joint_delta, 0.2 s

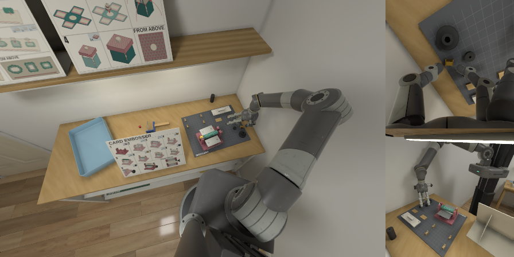R joints 24 69 33 87 -63 47 -78, 656 1 60, 0 2 -100, -15 99 2, 30, tips 0 -28 176, 30 125 157, 0 26 178, -30 125 157. Torso joints 925. Base. Head 20 61. Camera 2 179 977, 46 17 -87, 35 -94 0

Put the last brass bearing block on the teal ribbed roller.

R496510496493499495503498t500500500i500500500m500499500r500500500 B500500500
